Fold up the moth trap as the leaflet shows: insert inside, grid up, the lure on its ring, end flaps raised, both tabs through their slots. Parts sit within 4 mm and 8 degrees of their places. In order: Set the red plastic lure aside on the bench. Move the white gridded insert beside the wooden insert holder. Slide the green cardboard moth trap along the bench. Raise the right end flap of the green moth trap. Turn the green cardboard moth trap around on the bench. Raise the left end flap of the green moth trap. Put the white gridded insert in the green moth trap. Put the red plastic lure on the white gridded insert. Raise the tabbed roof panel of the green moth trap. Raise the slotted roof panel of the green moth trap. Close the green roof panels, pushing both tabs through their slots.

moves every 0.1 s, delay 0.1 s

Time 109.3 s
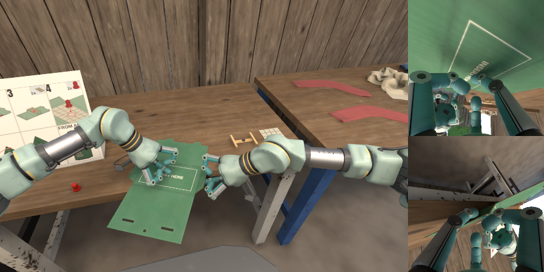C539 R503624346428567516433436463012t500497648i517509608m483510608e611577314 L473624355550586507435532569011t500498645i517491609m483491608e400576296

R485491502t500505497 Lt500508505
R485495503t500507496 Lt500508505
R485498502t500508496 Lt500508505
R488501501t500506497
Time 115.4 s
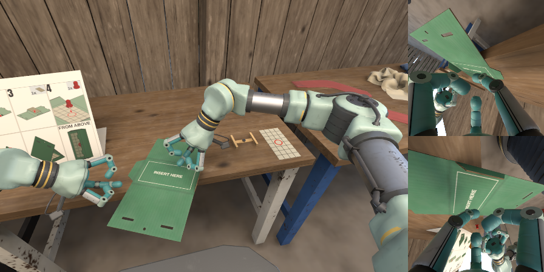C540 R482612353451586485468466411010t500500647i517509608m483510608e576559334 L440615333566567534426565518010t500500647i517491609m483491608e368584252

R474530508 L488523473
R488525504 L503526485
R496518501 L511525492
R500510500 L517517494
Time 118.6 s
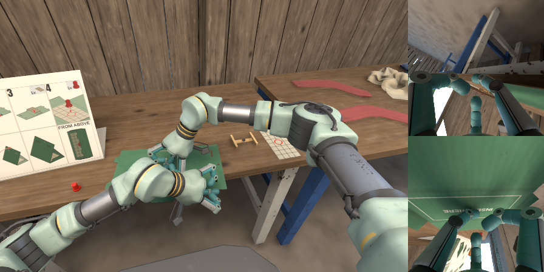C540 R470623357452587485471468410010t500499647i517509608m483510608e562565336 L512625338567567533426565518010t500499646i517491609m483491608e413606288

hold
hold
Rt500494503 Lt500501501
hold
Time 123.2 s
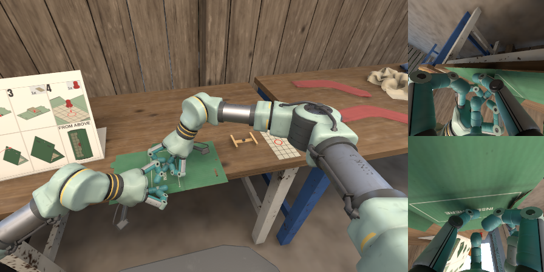C539 R470624358452586485471468410010t500500647i517509608m483510608e562565336 L473622338559567546424564504010t500500647i517491609m483491608e386601269

hold
L501498498
L501496496
L502495493
Rt500493504 L503494489t500501501
L504496486
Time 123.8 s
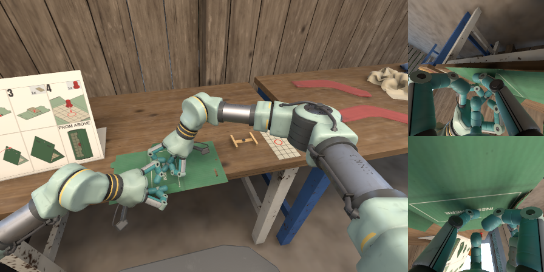C539 R470624358452586485471468410010t500500647i517509608m483510608e562565336 L473622337559567546424564504010t500501647i517491609m483491608e385601269

L504499483
L504496484
L503487487t500499499
L502474490t500498499
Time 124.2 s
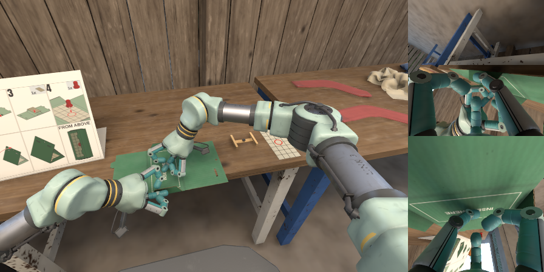C539 R471624358452586485471468410010t500500647i517509608m483510608e562565336 L474621333559567546424565504011t500502648i517491609m483491608e385601267

L502462492
L502460492
L502465494e497479514
L502476495
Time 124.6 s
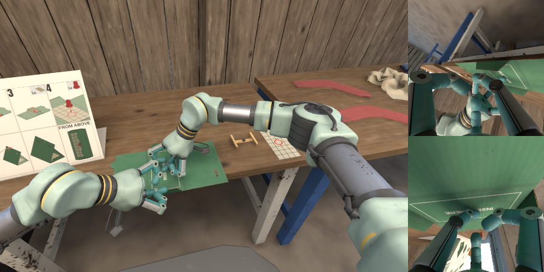C539 R471624358452586485471468410010t500500647i517509608m483510608e562565336 L475611330559567546424565504010t500500647i517491609m483491608e384597270

L501486497
hold
hold
hold
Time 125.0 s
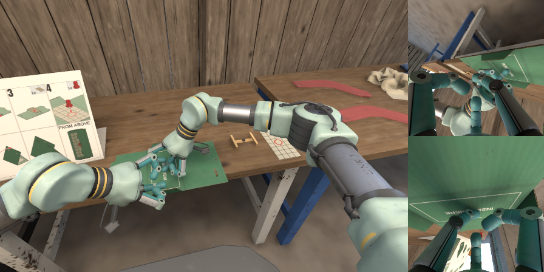C539 R471624358452586485471468410010t500500647i517509608m483510608e562565336 L475606329559567546424564504010t500500647i517491609m483491608e383593272

hold
Rt500492504
hold
L501500500
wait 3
Lt500501500
Lt500512504i503498511m497498511
Lt500537509i517490531m483490531
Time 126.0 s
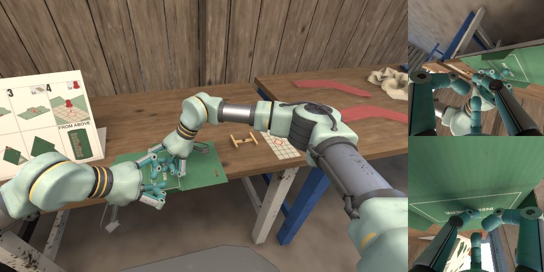C539 R471624358452586485471468410010t500500647i517509608m483510608e562565336 L475606329559567546424565504010t500500647i517491609m483491608e383593272

Lt500559506i540477538m460477538
Rt500492503 Lt500564497i548472526m451472526
Li535479509m464479509
Lt500526492i520488499m479488499
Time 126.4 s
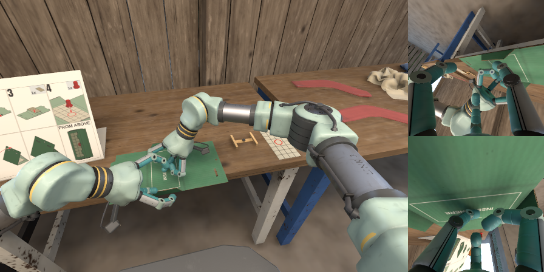C539 R471624358452586485471468410010t500500647i517509608m483510608e562565336 L475606329559567546424565504099t500556655i551471648m450471648e383593272

hold
Lm496498499
R501502498t500493504 L499499499500500501500t500497499i496502500m504502500
R501491498 L487498500499498504500t500486500i490506500m511506500
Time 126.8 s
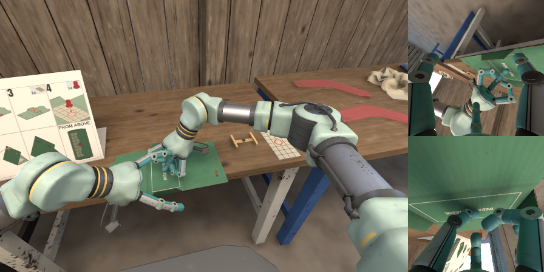C539 R470624357452587485471468410010t500500646i517509608m483510608e562565336 L475606329559567546424565504142t500581647i570459647m429459647e383593272

R503479498t500494504 L471496501498495509500i490506500m510506500
R513469501501504499500 L451494501497491515500t500490500i491506500m509505500
R526464503503508498500t500502499 L436492501496489520500t500495500i491506500m509505500
R546470507505514495500t500506497 L426491501495487523500t500496500i490506500m510506500
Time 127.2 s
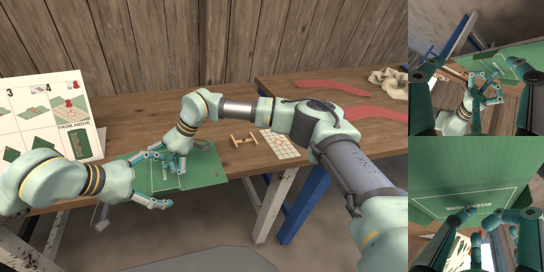C540 R472619357453587485470468410014t500494650i517509608m483510608e564562336 L467605329551572547419558499121t500567647i559466647m440466647e380588271

R562477510506519494500 L422491502495486524500t500496500i490505500m509505500
R573484513507522492500e558476486 L420491503495485525500t500494500i490505500m509505500e479455485
R577487514508523492500e558478482 L420492503494485525500t500493500i490506500m510506500e481456485
R577487514508523492500e554478479 L421492503494486524500t500492500i490506500m510506500
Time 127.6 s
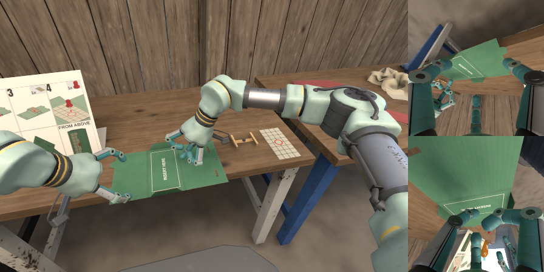C540 R489611361457590500451476416010t500499647i517509608m483510608e580554334 L441603330523584548408535484100t500562647i548472647m451472647e371574266

R577488513508523492500 L425493502495486523500t500492499i490506495m510506497
R576487514508523492500 L438493502496489519500t500492499i490506491m510506492
R576487514508524492500 L454494501497492515500t500492500i489506488m510506489
R576488514507524492500 L473496500498495509500t500489497i490506490m511506489
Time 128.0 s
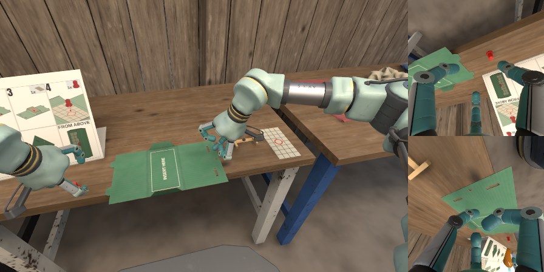C539 R514607367467593518429489430010t500499647i517509608m483510608e598547326 L416601331494589545406509468073t500552646i535480643m464479644e367562261

R576488514507524492500 Lt500488493i490506494m510506493
R576488514508524491500 Lt500488489i497502497m505503496
R576488514508523491500 Lt500488489i497502499
R573489514508523491500e527493476 Lt500490492i498501499m503501499
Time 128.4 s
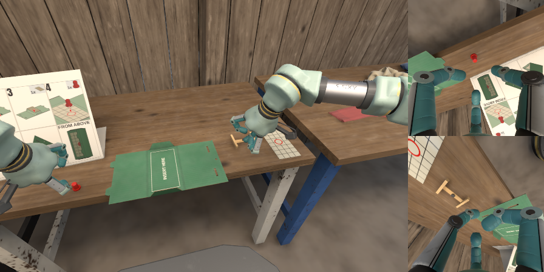C539 R540603372482593533413501451010t500499647i517509608m483510608e611544317 L408600332485589543407502464046t500537640i524486633m475486633e366559260

R569489513507522492500e522494479 Lt500492497i498501500
R556491511506518494500e516495484 Lt500500503i498501499m503501499
R542493508505513495500 Lt500503503i495503498m505503498
R525495504503508497500 Lt500501499i499500500m500501500
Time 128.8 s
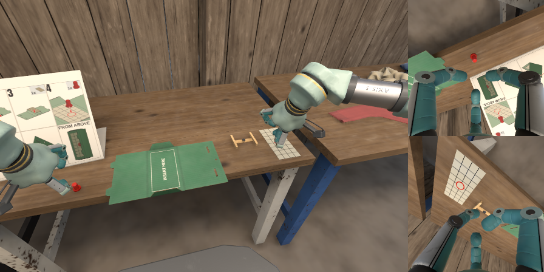C539 R563601377500590543404512475010t500500647i517509608m483510608e619543309 L408601332485589543407501464037t500528634i522487632m478487632e366560260

Lt500496497i501500501m499500501
Li502499501
hold
hold
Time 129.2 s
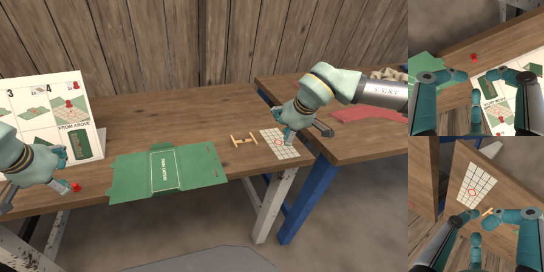C539 R569600379505589545403515482010t500500647i517509608m483510608e621543307 L408601332485589543407501464035t500527633i521488632m478488632e366560260

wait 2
Rt500496501i501501504m499500504
Rt500477507i508505521m492505521
Rt500451508i529517537m471517537
Rt500433501i543525534m457525534
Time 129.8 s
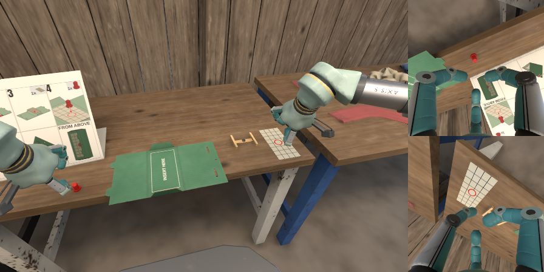C539 R569600378505589545403515482016t500493649i518510614m482510614e621543307 L409601332485589543407501464035t500526633i522488632m478488633e366560260

Rt500441494i546526518m454526518
Rt500463491m470517503
Ri514508498
Ri504503499
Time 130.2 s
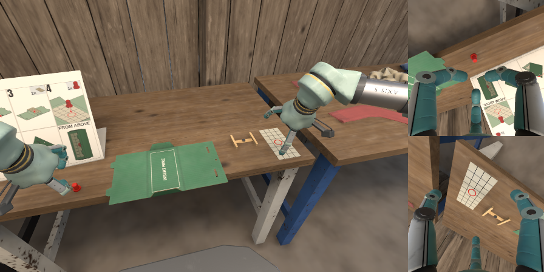C539 R569600378505589545403515482142t500420648i569539647m432539648e621543307 L409601332485589543407501464035t500526633i522488632m478488633e366560260

Rm498501499
R501505502496500500500t500509500i493496500m507496500
R502515509488500501500t500514500i490494500m510494500
R503528516480500502500i490494500m510494500
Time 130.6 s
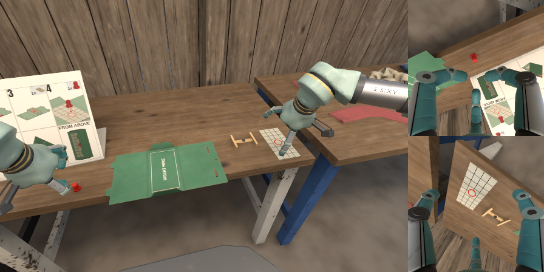C539 R569601379505590543403514481138t500423647i567539647m433538647e621543308 L408601332485589543407501464035t500526633i522488632m478488633e366560260

R503537522473500503500t500500501i499499500m501499500
R503541523471500504500t500502501i495497501m505497501
R502536521474500504500t500499500i498499500m501499500
R502528516480500503500t500502499m502499499
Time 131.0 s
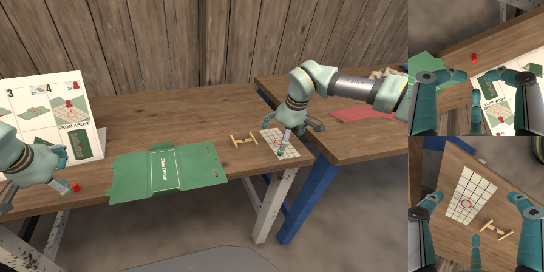C540 R571614385502599515403505478123t500430648i560534647m440534648e611545317 L408601332485589543407501464035t500526633i522488632m478488633e366560260

R501516509488500502500t500498499i501501499m499501499
Rt500504500i495497500m505498500
Rt500501500i501500500m500501500
Rt500505501i495497501m505497501
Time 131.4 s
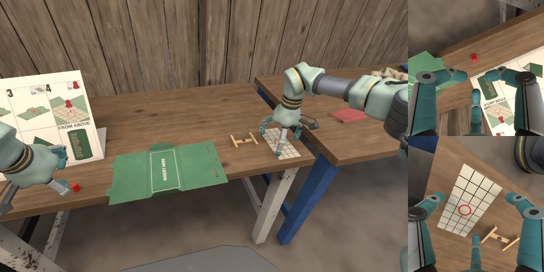C540 R571619388500600500402500478118t500431647i557533647m443533647e601549324 L409601331485589543407501464035t500526633i522488632m478488633e366560260

Rt500500499i502502500m498501500
hold
R500503500i503502499
R500509500t500499500m498501499
R500513499
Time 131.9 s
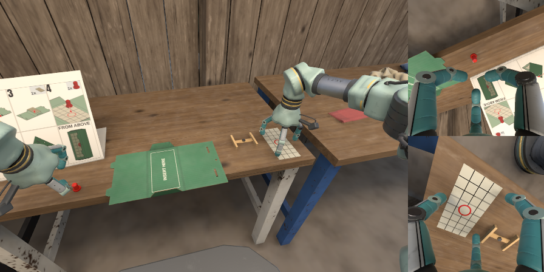C540 R571620388500600500402500478119t500432646i558534647m442534647e601549324 L409601331485589543407501464035t500526633i522488632m478488633e366560260

R500514499
R500510499
R500505499
hold
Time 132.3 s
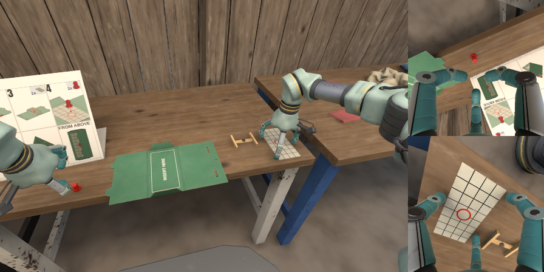C540 R571624388500600500402500478120t500432646i559534646m441534646e600551325 L409601331485589543407501464035t500526633i522488632m478488633e366560260

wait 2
Rt500502500i498499500m501499500
Rt500511500i491495500m508495500
Rt500513500i489494500m511493500
Ri488493500m511494500
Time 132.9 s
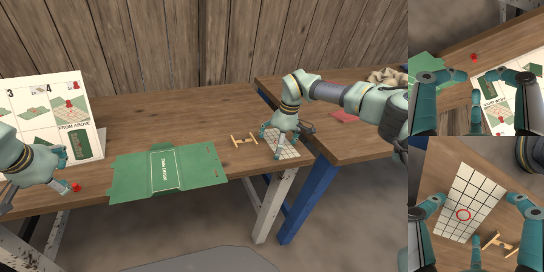C539 R571625388500600500402500478118t500434646i558533646m442533646e600552325 L409601332485589543407501464035t500526633i522488632m478488633e366560260

Ri488493500m511494500
Rt500504500i489493500m500500501
Rt500505501i494496501
Rt500494500i499499501
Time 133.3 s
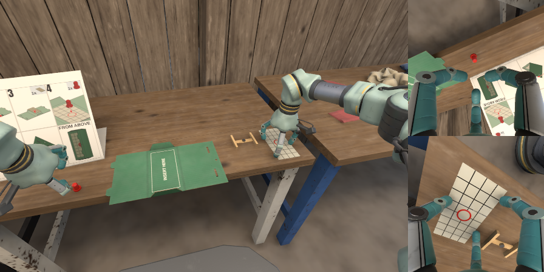C539 R571624388500600500402500478096t500443646i549528646m452528646e600551325 L409601332485589543407502464035t500526633i522488632m478488633e366560260

Rt500499501i496497501m506496500
Rt500502500i492495500m510494499
Rt500505500i491494500m512493499
Rt500507499i490494499m509495499
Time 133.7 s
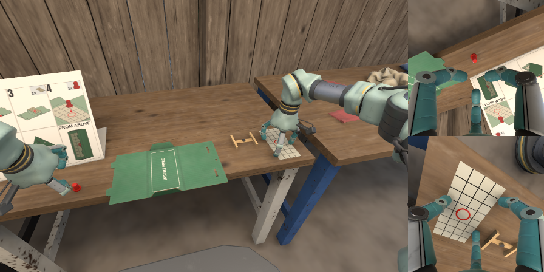C539 R571624388499600500402500478093t500442647i546527646m455526647e600551325 L409601332485589543407502464035t500526633i522488632m478488633e366560260

Rt500508500i492495500m508494500
Rt500509500i491494500m506494500
Rt500508500i493494500
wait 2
R501498499
R501494499
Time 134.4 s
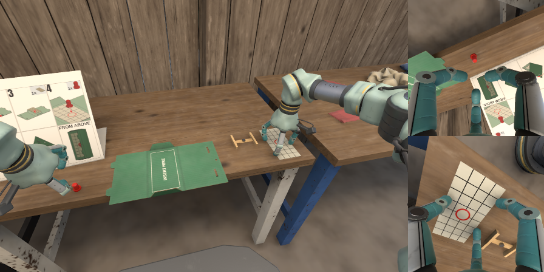C539 R571624388499600500402499478087t500442647i541525646m460526647e600551325 L409601332485589543407502464035t500526633i522488632m478488633e366560260

R501487499i495493499m503494499
R499479498
R489470494501500501500i498493499m502493499
R477467489502500502500
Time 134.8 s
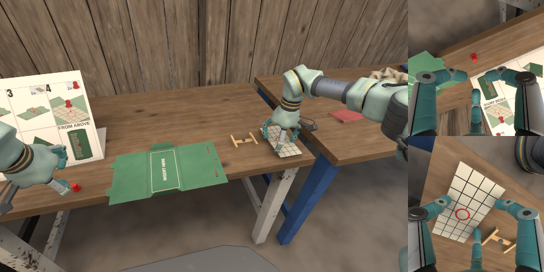C540 R571621388500600500402500478085t500441646i539525646m461525647e600550324 L409601331485589542407501464035t500526633i522488632m478488633e366560260

R457470482505500503500
R440478476507500504500i499493499m501494499
R428483472508499506500
R423486470508499507500
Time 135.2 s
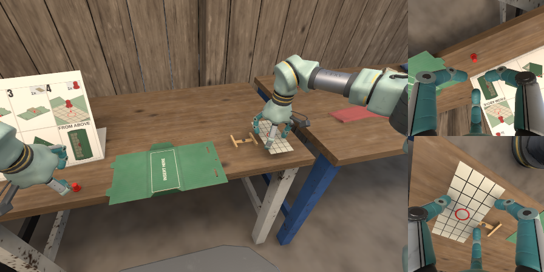C540 R556612383496600506402498478085t500441646i539524646m461525646e602545323 L409601331485589543407501464035t500526633i522488632m478488633e366560260

R422486469508500507500e483497509
R422487468508500507500
R422486469508500507500
R422487468508500507500i499493500m500493500
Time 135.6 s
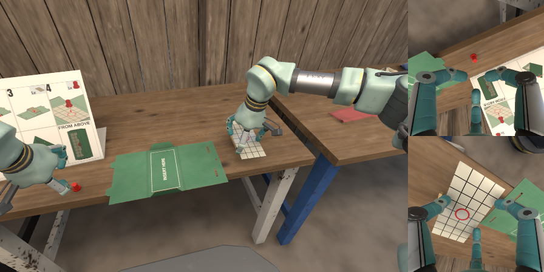C540 R531607373489598515403493477085t500441646i539524646m461525646e598544326 L409601331485589543407501464035t500526633i522488632m478488633e366560260

R422487469508500507500
R422487469508500507500
R422487469508499507500
R423487469508499507500i495496499m505496499e445498515
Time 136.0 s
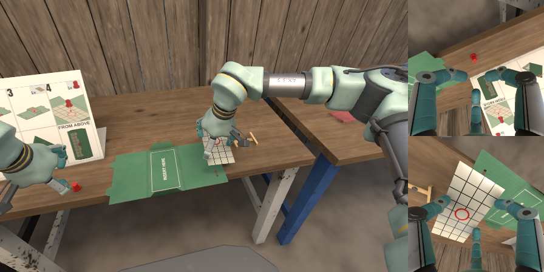C540 R505603364482595524404488476085t500440646i539524646m461524646e585543331 L409601332485589543407501464035t500526633i522488632m478488633e366559260

R425487469508499507500e444495512
R428488471508500507500
R441489475507500506500
R456492481505500505500i498494500m502494500
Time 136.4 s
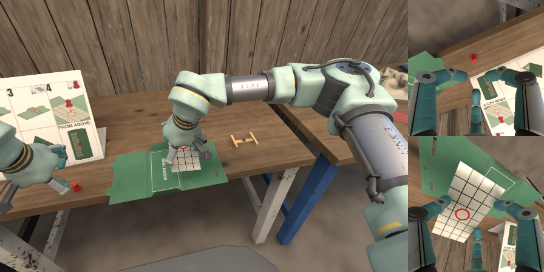C540 R483600356476592532405484475083t500441646i537525646m463525646e567542335 L409601332485589543407502464035t500526633i522488632m478488633e366560260

R475495489
R489497495
hold
hold
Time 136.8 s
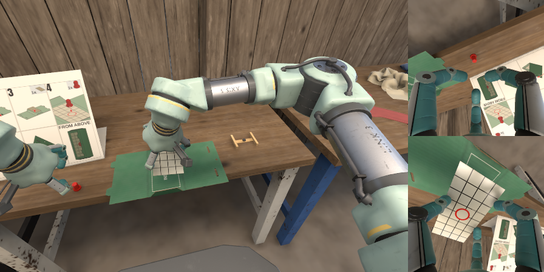C539 R471598351473589536405481474082t500441646i536525646m463525646e558541336 L409601332485589543407502464035t500526633i522488632m478488633e366559260

hold
Ri500494499m501494499
hold
R502499499
R503499499
Rm500493500
hold
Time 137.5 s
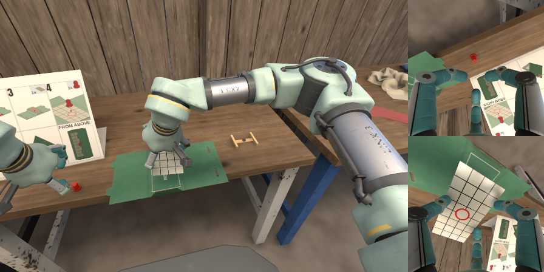C539 R471598351472589535405481474082t500441646i537525646m463525646e558541336 L409601332485589543407502464035t500526633i522488632m478488633e366559260

hold
Ri498495500m502496500
hold
R500500500499500499500
R497508502493500495500
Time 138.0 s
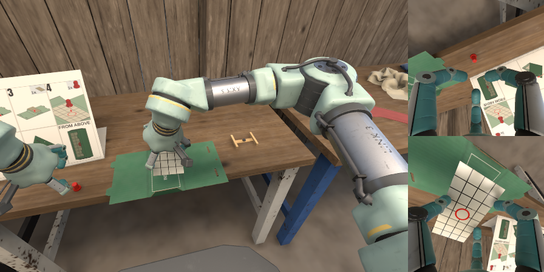C539 R471598351472589535405481474082t500441646i537525646m463525647e558541336 L409601332485589543407502464035t500526633i522488632m478488633e366559260

R492518505486500489500
R488528508479500484500
R484534510475499482500
R486536508478499484500
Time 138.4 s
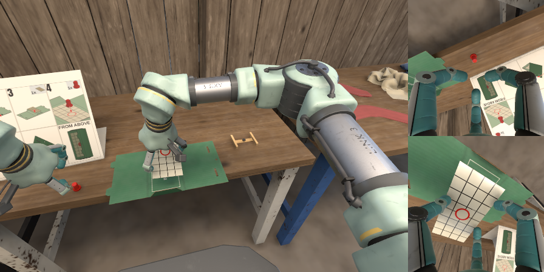C539 R469603353482595524404487476082t500441646i537525646m463525647e550543336 L409601332485589543407502464035t500526633i522488632m478488633e366559260

R490537505483500488500
R495534503490500493500
R499531501
R500524500
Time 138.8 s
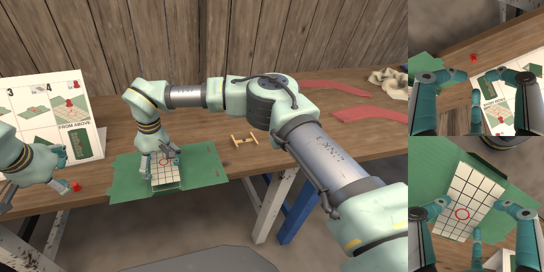C540 R466617355498600501403498477082t500441646i537525646m463525647e536548335 L409601331485589543407502464035t500526633i522488632m478488633e367559260

R501516499
R501508500
Rt500507500i498496499
Rt500503500i499499500m501498500
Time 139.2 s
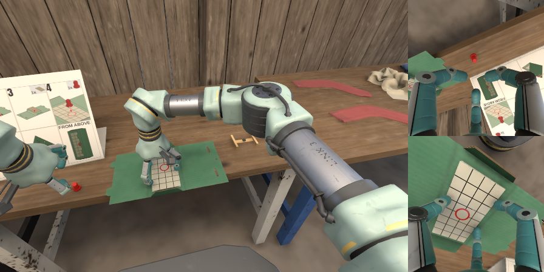C540 R466623355498600501403498477082t500441646i537525646m463525647e534553335 L409601331485589543407502464035t500526633i522488632m478488633e366559260

R501499499t500499500i501500500m499500500
Rt500498500i502501500m498501500
Rt500496500i504502500m497502500
Rt500495500i505503500m496503500
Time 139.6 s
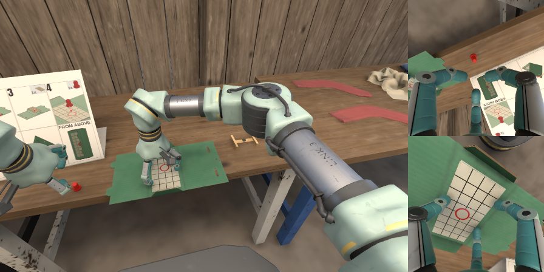C540 R466623355498600501403498477084t500440646i537525646m462525647e534553335 L409601331485589543407502464035t500526633i522488632m478488633e366559260

Rt500490500i516508500m485508500
Rt500486500i522510500m478510500
Rt500485501i522510500m478510500
Rt500490500m485506499
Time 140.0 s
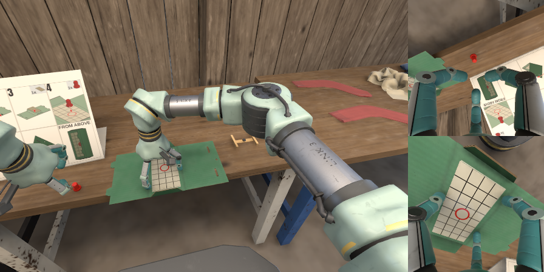C540 R466623355498600501403498477118t500427647i555533647m446533647e534553335 L409601331485589543407502464035t500526633i522488632m478488633e366559260

Rt500496500
Rt500502500
Rt500504500i501500500m499500500
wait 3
R501487499
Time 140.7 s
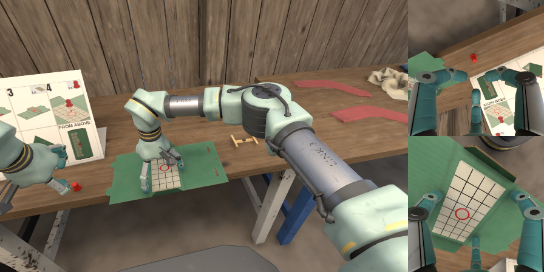C540 R466623355498600501403498477135t500425647i565538647m435538647e534553335 L409601331485589543407502464035t500526633i522488632m478488633e366559260

R503474499
R513464498501499502500
R526463498503497504500
R546469497506495507500
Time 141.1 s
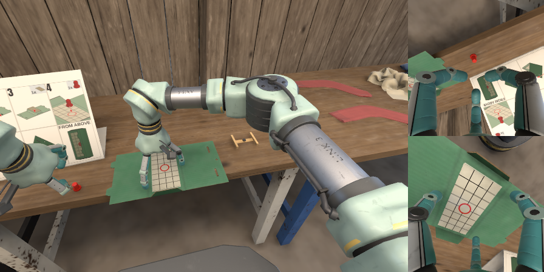C540 R467616355497600502403497476135t500425647i565538647m435538647e536549335 L409601331485589543407502464035t500526633i522488632m478488633e367559260

R563475496508494509500
R574481495509493511500
R578483495509493511500
R578484495509492512500
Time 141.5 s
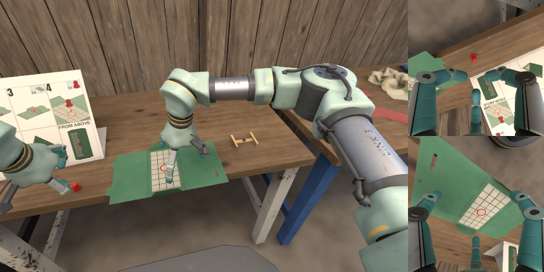C540 R486608354486599510405490469135t500425647i565538647m435537647e560544336 L409601331485589543407502464035t500526633i522488632m478488633e366559260

R579484495510492511500
R579484494510492511500
R579484494510492511500e594508452
R576485494509493511500e587508445
